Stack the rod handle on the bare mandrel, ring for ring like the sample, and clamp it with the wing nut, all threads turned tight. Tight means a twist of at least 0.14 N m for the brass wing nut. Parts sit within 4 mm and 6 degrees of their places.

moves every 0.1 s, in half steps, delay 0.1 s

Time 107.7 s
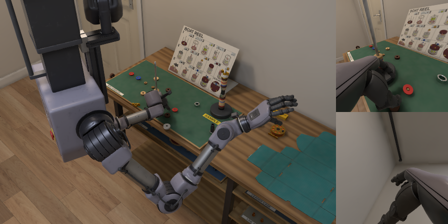C541 R600722501598518508518402500096t515488623i526605624m505606625r484606622l460602603e493779451 L493828637547586518539498408028t515483624i523423625m505456574r489460566l473462559e411792558

L514510500494494499500
L506504498497498500500
L502500499
hold
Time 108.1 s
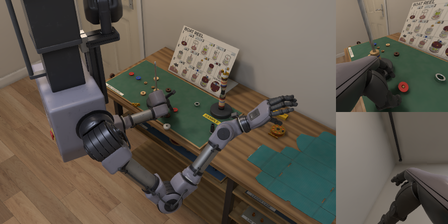C541 R600722501598518508519402500096t515488623i526605624m505606625r484606622l460602603e493779451 L496830637547587517543494410028t515483624i523423625m505456574r489460566l473462559e417791559

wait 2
L505502504
L511506509
L520510518
L523518523501500502500
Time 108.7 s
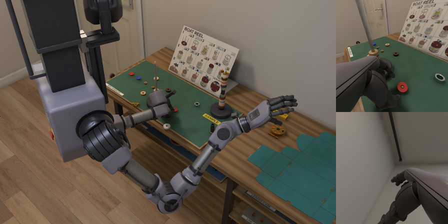C541 R600722501598518508519402500096t515488623i526605624m505606625r484606622l460602603e493779451 L497830638547587517543494410028t515483624i523423625m505456574r489460566l473462559e418790560

L521526520
L514530512
L506528505
L501524502t500498500i500501500
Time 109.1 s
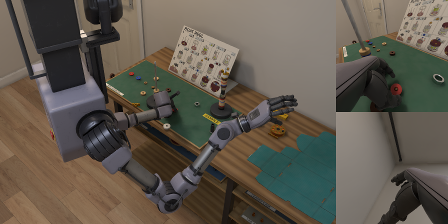C541 R600722501598518508518402500096t515488623i526605624m505606625r484606622l460602603e493779451 L501835642546587517543495410028t515483624i523423625m505456574r489460566l473462559e423789563

L502516499
L500510500t500494500i499506500m500500499r500500499
Lt500499500i500502500m500500501r500500501
Lt501496500i500504500m500500499r500499500
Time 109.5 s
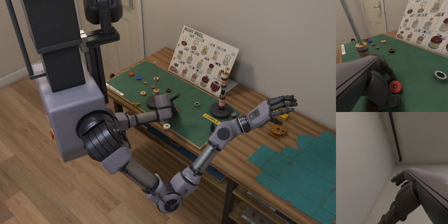C541 R600722501598518508519402500096t515488623i526605624m505606625r484606622l460602603e493779451 L501839642546587517543495410024t515481624i523426625m505456574r489460566l473462559e423788564

Lt500500501i500501500m500500501r500500501
Lt500497500i500504500
Lt500496500i500504500
Lt500495500i500504500
Lt500499500i500504500
